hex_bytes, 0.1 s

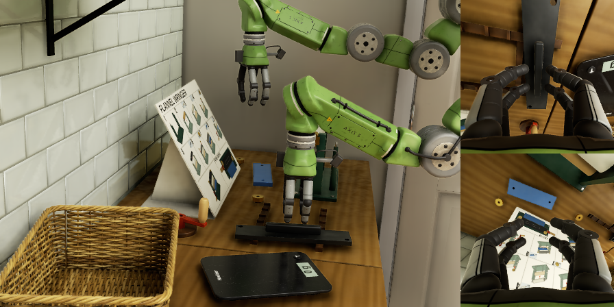R 77 308 1720, 3 100 0, 33 -1 -94, 42, tips 18 -29 146, 18 29 147, -18 29 146, -18 -29 146. L 163 474 1274, 0 100 0, -4 0 -100, 27, tips 18 21 147, 18 -22 146, -18 -21 146, -18 21 146. Base. Camera 1442, 1 26 96, 100 -5 0

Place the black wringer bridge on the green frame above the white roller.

800800800800800800AA4800800800800800800800800800800800800803800854800800800C8D800800800800800800800800800800800800800800800
